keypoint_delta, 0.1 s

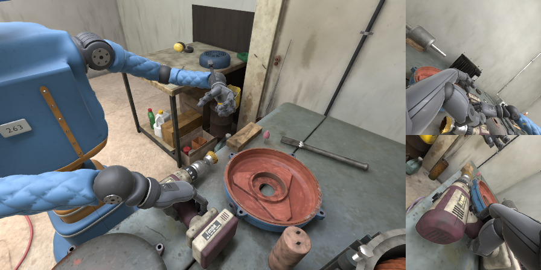R -40 485 258, 26 95 -18, 82 -11 56, 17, tips 15 30 121, 25 62 123, 6 65 124, -15 74 121. L 30 315 519, -58 8 -81, -80 10 59, 62, tips 17 -8 123, 27 -86 125, 6 -86 124, -13 -40 66. Camera 1352, 1 64 77, 100 -1 0

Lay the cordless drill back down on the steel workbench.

R500511500516498510491500493t507535485i498480493m500490495r500493499 L499500501t500500500i500500500m500500500r500500500
